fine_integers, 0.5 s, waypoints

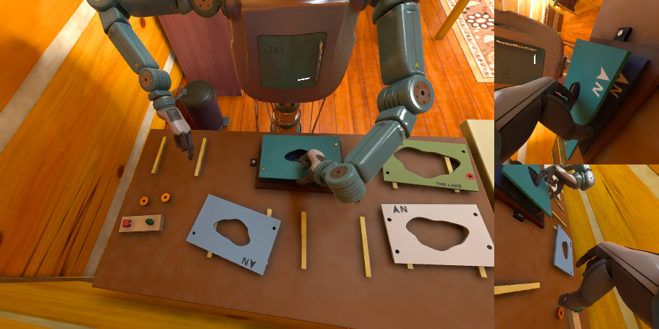R 416 -325 138, 45 -10 -89, 65 72 25, 45, tips 15 6 124, 15 88 125, 6 44 74. L 438 47 68, -2 -51 -86, 100 -3 0, 35, tips 15 -13 124, 15 -82 126, 6 -45 63. Base. Camera 745 -11 722, -44 -16 -89, -11 99 -12
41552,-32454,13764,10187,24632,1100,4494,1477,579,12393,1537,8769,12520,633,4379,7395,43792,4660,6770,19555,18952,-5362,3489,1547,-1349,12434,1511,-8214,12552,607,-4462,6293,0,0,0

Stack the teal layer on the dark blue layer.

41559,-32462,13760,10188,24633,1102,4471,1497,524,12392,1459,8764,12519,634,4387,7336,43727,4706,6063,19551,18991,-5476,1998,1714,-3474,12118,1677,-6007,12238,609,-4467,6289,9,0,1
